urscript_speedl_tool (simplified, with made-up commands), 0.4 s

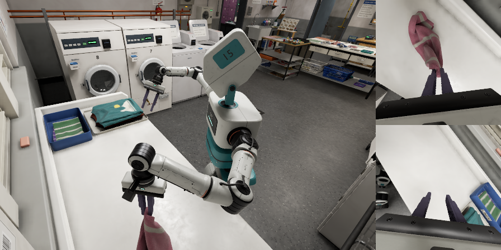R -226 650 1110, -30 79 -54, -95 -27 14, 48. L -104 645 393, 0 100 -1, -99 0 14, 13. Base. Camera 1731, 3 57 82, 100 -6 0

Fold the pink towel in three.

right: speedl(in_tool([-0.014, -0.033, -0.020, 0.11, 0.14, 0.11]), a=5)
right: rq_move(151)
left: speedl(in_tool([-0.100, -0.002, -0.084, -0.03, -0.02, 0.71]), a=5)
left: rq_move(240)
set_base([0.000, 0.000, 0.000])
